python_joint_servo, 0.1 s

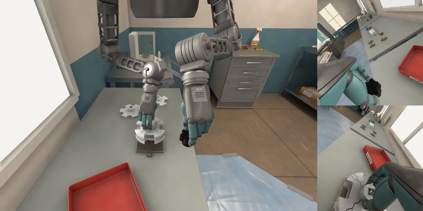R joints -13 12 -32 109 -31 -75 65, 384 -136 984, 0 -1 -100, 89 -45 0, 31, tips 15 24 124, 24 70 125, 5 70 125, -10 40 63. L joints 41 -1 -51 72 5 -72 45, 611 -60 1120, 0 -1 -100, -99 11 0, 19, tips 15 -22 124, 15 -68 125, 7 -45 62, -10 -43 56. Torso joints 645. Base. Camera 873 -196 1407, -82 16 -55, 19 98 0
right.servo_j([-0.229, 0.206, -0.565, 1.903, -0.533, -1.301, 1.132])
right.gripper.move(0.031)
right.move_thumb(0.015, 0.024, 0.124)
right.move_index(0.024, 0.070, 0.125)
right.move_middle(0.005, 0.070, 0.125)
right.move_ring(-0.010, 0.040, 0.063)
left.servo_j([0.711, -0.010, -0.894, 1.255, 0.094, -1.254, 0.786])
left.gripper.move(0.019)
left.move_thumb(0.015, -0.022, 0.124)
left.move_index(0.015, -0.068, 0.125)
left.move_middle(0.007, -0.045, 0.062)
left.move_ring(-0.010, -0.043, 0.056)
torso.move(0.645)
base.move(0.000, 0.000, 0.000)

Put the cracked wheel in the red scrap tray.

right.servo_j([-0.231, 0.206, -0.562, 1.932, -0.529, -1.325, 1.115])
right.gripper.move(0.016)
right.move_thumb(0.020, 0.067, 0.104)
right.move_index(0.020, 0.045, 0.116)
right.move_middle(0.005, 0.046, 0.115)
right.move_ring(-0.010, 0.040, 0.061)
left.gripper.move(0.005)
left.move_thumb(0.016, -0.043, 0.118)
left.move_index(0.019, -0.048, 0.119)
left.move_middle(0.006, -0.045, 0.062)
